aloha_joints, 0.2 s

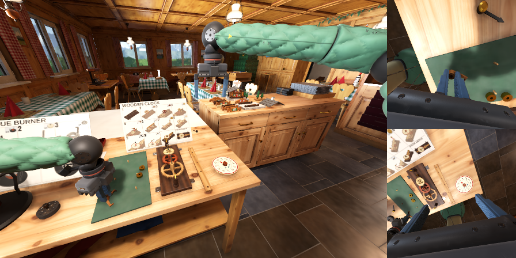R joints 125 39 -101 100 -62 97 -120, 726 -143 367, 0 0 -100, 0 -100 0, 110. L joints 120 66 -123 139 94 -78 146, 514 283 47, 0 0 -100, 97 -23 0, 14. Torso joints 507. Base. Camera 152 -8 496, 89 -9 -45, -10 -99 0
[2.096, 1.149, -2.149, 2.420, 1.637, -1.357, 2.546, 0.13, 2.179, 0.680, -1.762, 1.738, -1.082, 1.689, -2.099, 1.00, 0.507, 0.000, 0.000, 0.000]

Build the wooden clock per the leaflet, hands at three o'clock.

[2.126, 1.093, -2.113, 2.371, 1.714, -1.371, 2.416, 0.00, 2.179, 0.680, -1.762, 1.738, -1.082, 1.689, -2.100, 1.00, 0.506, 0.000, 0.000, 0.000]
